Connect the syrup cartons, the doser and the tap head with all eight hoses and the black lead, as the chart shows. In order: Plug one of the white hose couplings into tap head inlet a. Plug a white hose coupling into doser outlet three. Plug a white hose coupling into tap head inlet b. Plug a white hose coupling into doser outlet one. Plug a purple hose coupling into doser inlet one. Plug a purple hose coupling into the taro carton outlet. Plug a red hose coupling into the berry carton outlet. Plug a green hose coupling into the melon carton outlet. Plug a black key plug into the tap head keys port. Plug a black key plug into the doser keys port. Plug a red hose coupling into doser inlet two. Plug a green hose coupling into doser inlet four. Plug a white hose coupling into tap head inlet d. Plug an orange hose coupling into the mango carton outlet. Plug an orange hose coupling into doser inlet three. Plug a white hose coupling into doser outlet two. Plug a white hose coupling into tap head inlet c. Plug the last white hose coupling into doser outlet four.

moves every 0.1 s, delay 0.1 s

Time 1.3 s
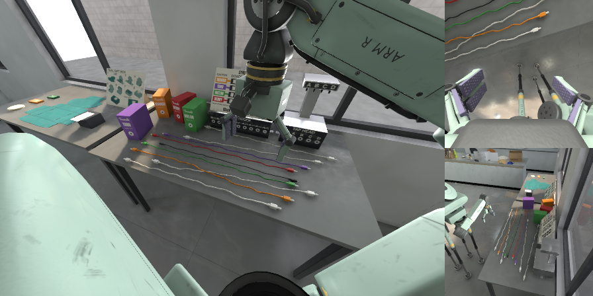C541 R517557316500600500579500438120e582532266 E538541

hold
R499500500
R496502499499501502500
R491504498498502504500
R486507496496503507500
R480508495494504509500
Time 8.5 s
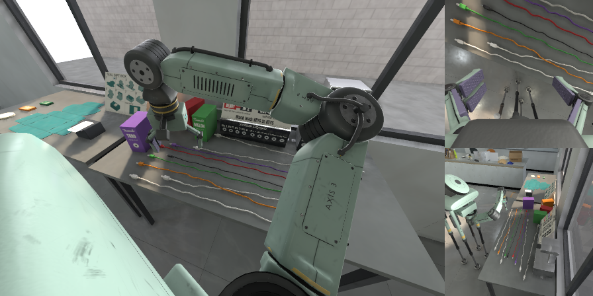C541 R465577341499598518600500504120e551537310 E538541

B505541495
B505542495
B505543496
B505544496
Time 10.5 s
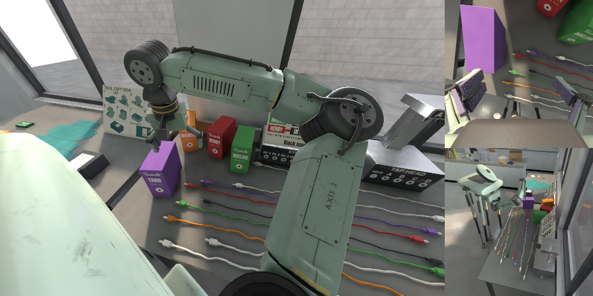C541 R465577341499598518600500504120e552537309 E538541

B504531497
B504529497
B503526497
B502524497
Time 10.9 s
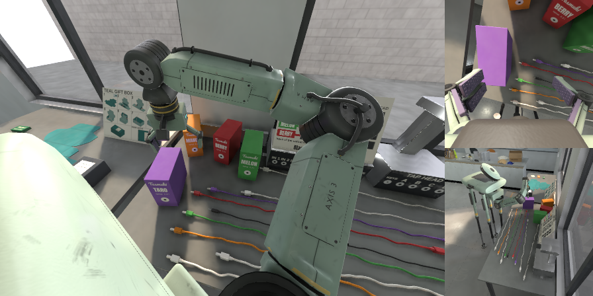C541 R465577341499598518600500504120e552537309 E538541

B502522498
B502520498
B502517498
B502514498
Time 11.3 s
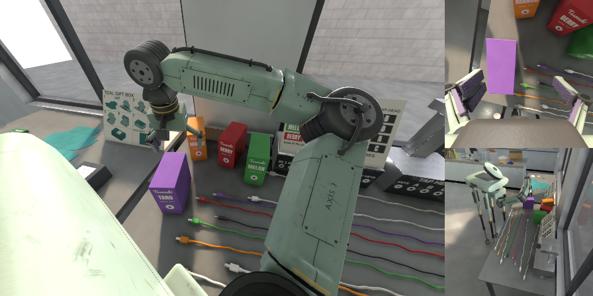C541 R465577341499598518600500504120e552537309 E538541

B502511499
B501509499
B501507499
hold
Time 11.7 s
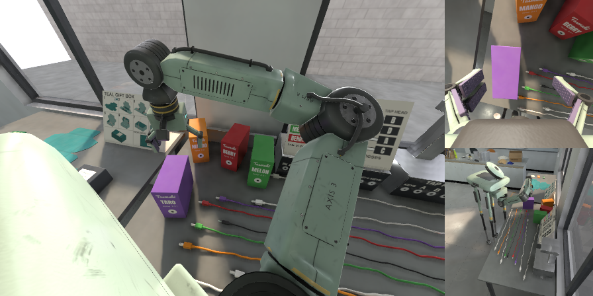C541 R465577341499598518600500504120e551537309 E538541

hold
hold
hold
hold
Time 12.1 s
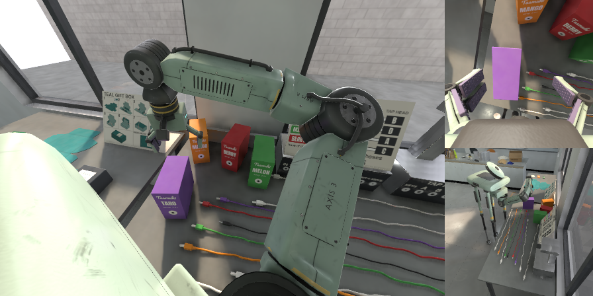C541 R465577341499598518600500504120e551537309 E538541

E496505
E479524
E458549
E446564
E452557
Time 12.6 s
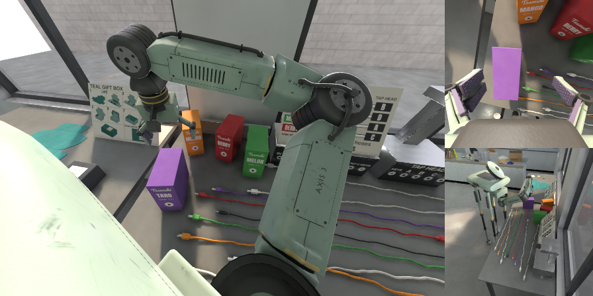C546 R457575339498598518599500512120e545535314 E534545

hold
hold
hold
hold
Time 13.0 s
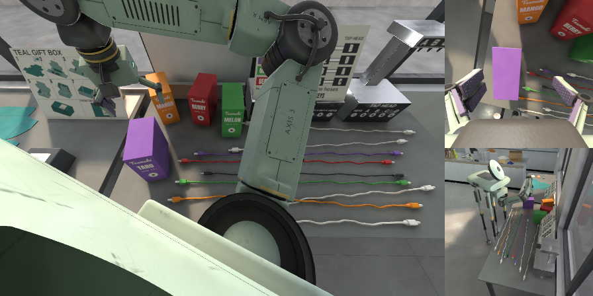C557 R440572333495598517596500528120e531531323 E524557

hold
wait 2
R499501505e498505504
R498503512500499500500e496513509
R496506523e493519512
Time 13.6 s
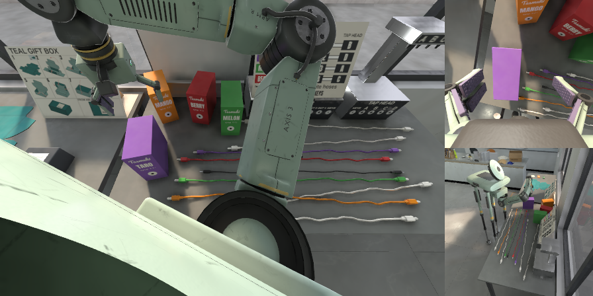C557 R439572333495598517596500528120e530532324 E524557

R494507534500498500500e491517511
R491509544e489514509
R489512553501498500500e485513509
R489513558501497500500e482512509
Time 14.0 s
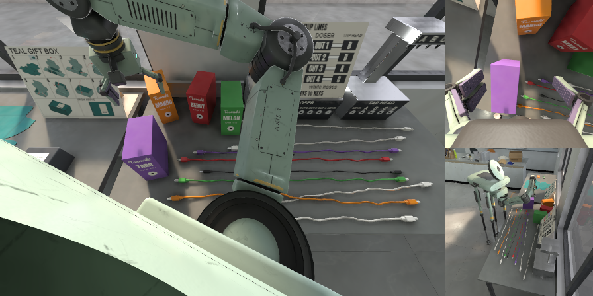C557 R437575348495599516595500530120e526539328 E524557

R489513558501497500500e480512509
R489513559501498500500e475513509
R489513556501498501500e474512507
R490512550502498501500e475510505
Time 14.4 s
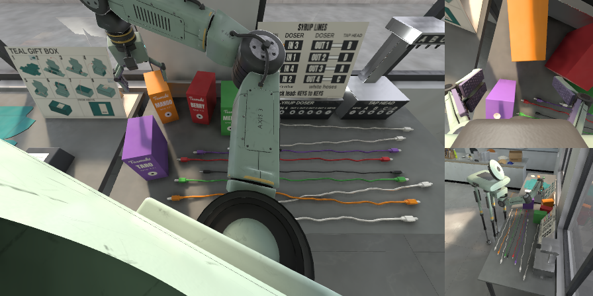C557 R431581376495599515594500534120e513546333 E524557

R492511543502497500500e475508504
R494509535e478507503
R495507528502498501500e483506502
R496506519e488504501
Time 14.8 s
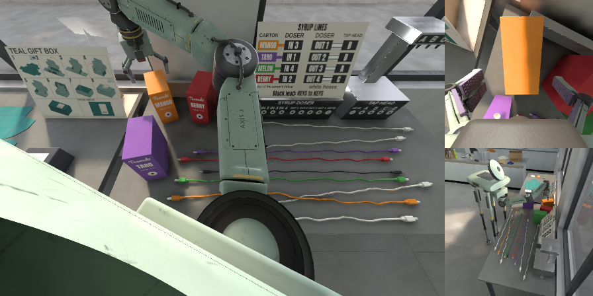C557 R429586392494599515593500538120e505549334 E524557

R498503511501499500500
R498501505
hold
hold
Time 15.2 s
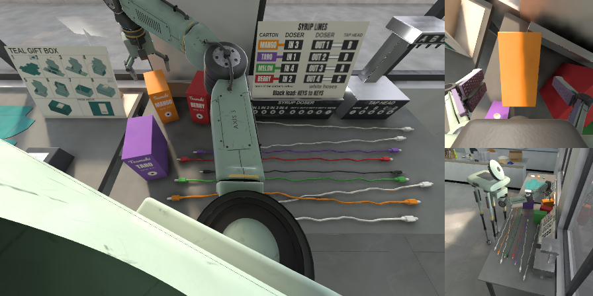C557 R427587398494599516592500539120e500550335 E524557

hold
hold
hold
hold
R501505500
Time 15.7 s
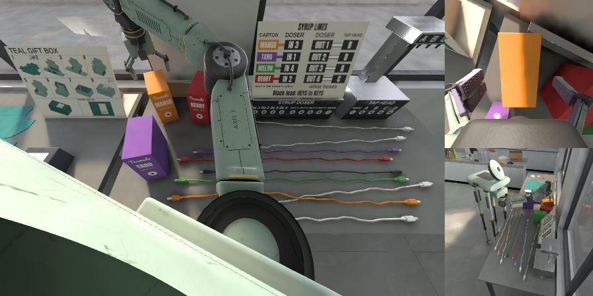C557 R427587398494598516592500539120e500550335 E524557

R501511500
R501516500
R501517500
R500518500
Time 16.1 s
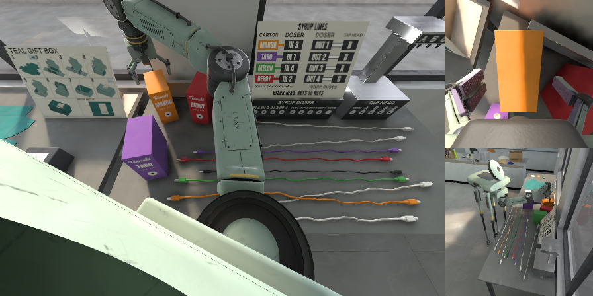C557 R428592398493598516592500539120e502552335 E524557

R500516500
R500514500
R500512500
R500510500e504503500
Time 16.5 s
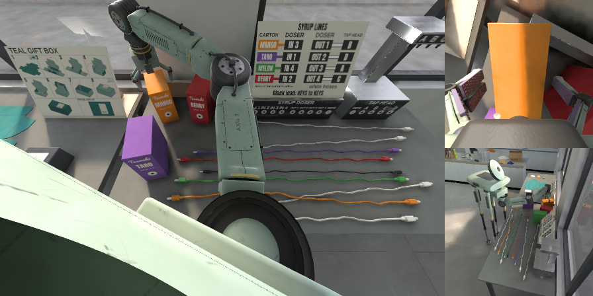C557 R428599398494598516592500539120e504556336 E524557

R500508500e503501500
R500506500e502501500
R500506500
hold
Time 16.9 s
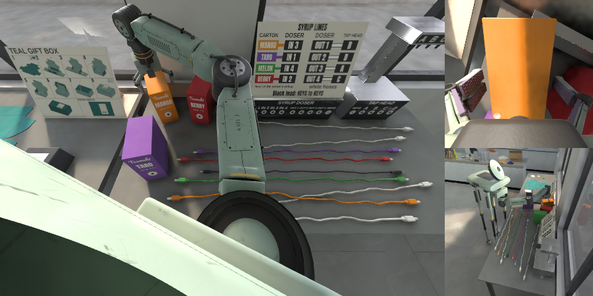C557 R428603398494598516592500539120e505558337 E524557

hold
hold
R500500500500500500460
R500500500500500500460
R500500500500500500460
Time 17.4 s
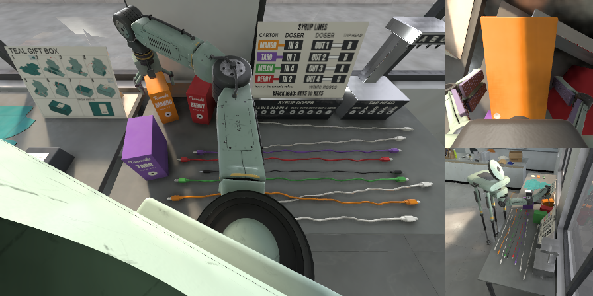C557 R428604398494598516592500539116e505558337 E524557

R500500500500500500460
R500500500500500500464
hold
hold
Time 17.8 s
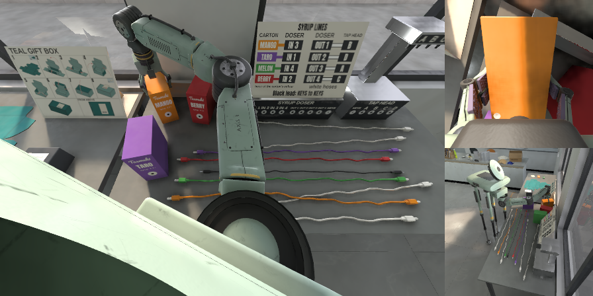C557 R428604398494598516592500539087e505558337 E524557

hold
hold
hold
hold
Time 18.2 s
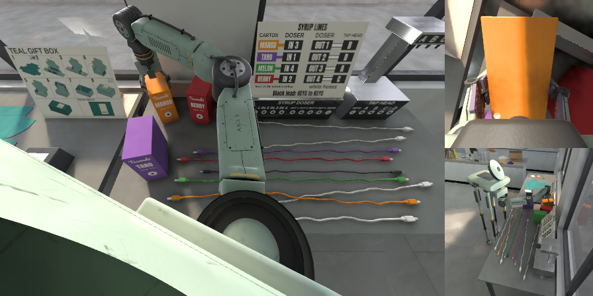C557 R428604398493598516592500539084e505558337 E524557

hold
R500498500
R500496500
R502496502
R505496505
R509496509
R512496512
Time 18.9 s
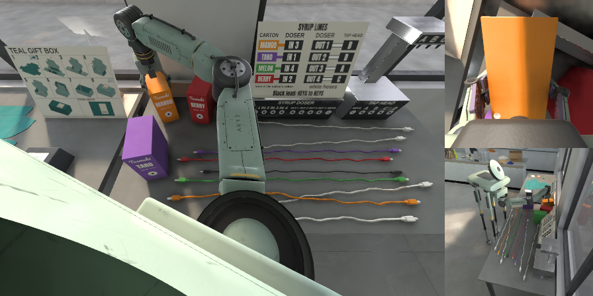C557 R429603399493598516592500539084e505558337 E524557

R510496510
R508496507
R506497505
R505499504
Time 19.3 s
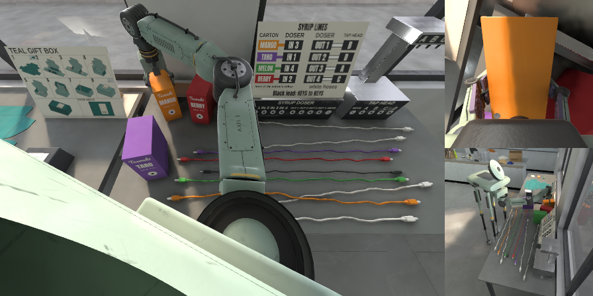C557 R431603402493599516592500540084e505559337 E524557

R505499504
hold
hold
R500500500500500500500
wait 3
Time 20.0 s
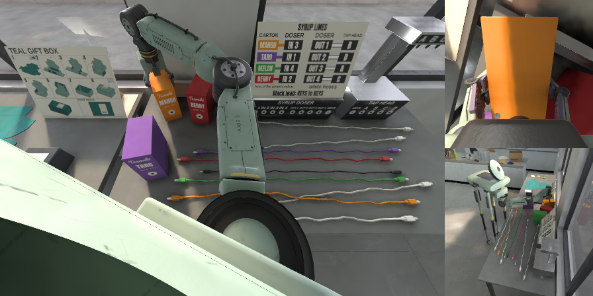C557 R431604402493599516592500540084e505559337 E524557

R502500501500500500520
hold
hold
hold
hold
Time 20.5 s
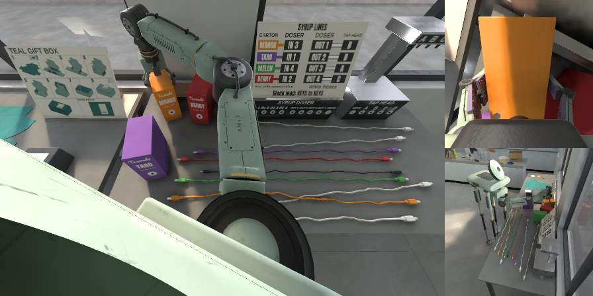C557 R431603402493599516592500540102e505559337 E524557

hold
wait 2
R501498500
R503491502500501500500
R504482504
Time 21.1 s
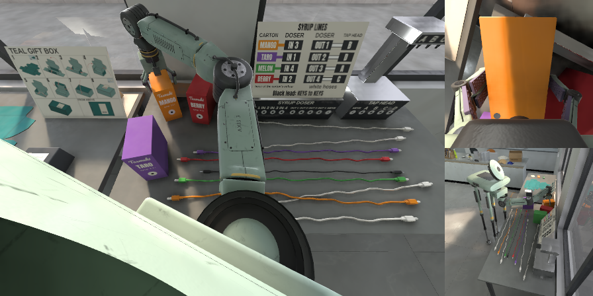C557 R432603402493599516592500540105e505559337 E524557

R502472502
R501468500
R500474500
R500484500
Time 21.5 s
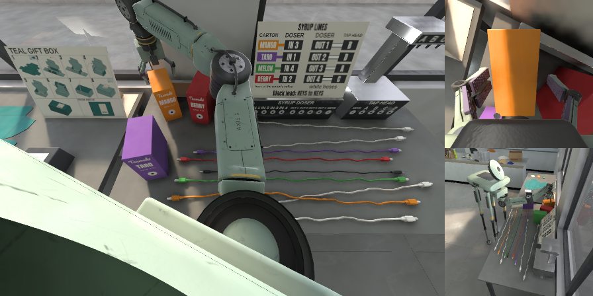C557 R433592403493598516592500539105e503554336 E524557

hold
R500499500
Re501498499
hold
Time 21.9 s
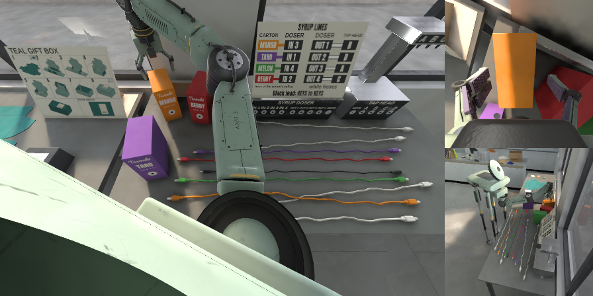C557 R433588403493599516592500539105e502552335 E524557

hold
R503499496
R507498490
R513497480
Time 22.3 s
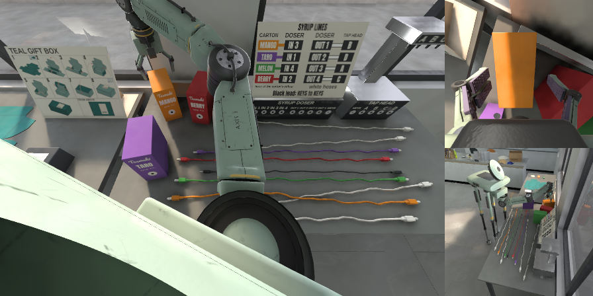C557 R433588402494599516592500539105e503551335 E524557

R519495470e539495497
R525494460e548493493
R530493453e551494490
R532493450499500500500e551496487
